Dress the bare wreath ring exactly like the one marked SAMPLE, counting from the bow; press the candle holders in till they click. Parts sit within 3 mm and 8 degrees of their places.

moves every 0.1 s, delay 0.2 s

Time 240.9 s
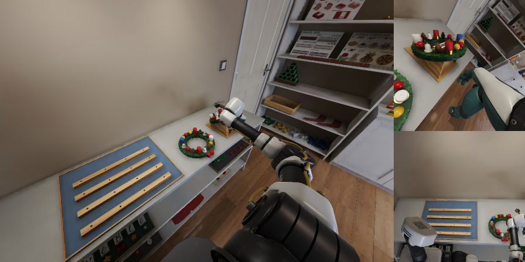C539 R556623414500600500556500583066t514506624i523587626m506587626r490541566l478539559e579588321

done
